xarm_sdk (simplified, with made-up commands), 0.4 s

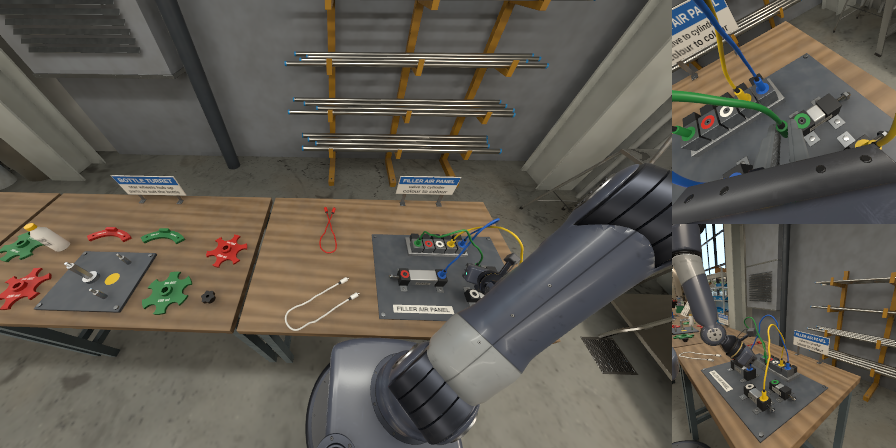R 420 -286 99, 73 -24 -65, -30 -95 1, 13. Base. Head 4 50. Camera 18 158 767, 64 4 -77, 7 -100 0
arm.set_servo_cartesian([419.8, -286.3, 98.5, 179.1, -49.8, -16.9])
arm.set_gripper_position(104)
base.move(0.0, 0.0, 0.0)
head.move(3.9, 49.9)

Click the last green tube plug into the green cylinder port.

arm.set_servo_cartesian([421.7, -285.1, 92.2, 179.6, -49.6, -17.8])
arm.set_gripper_position(3)
base.move(0.0, -0.1, 0.0)
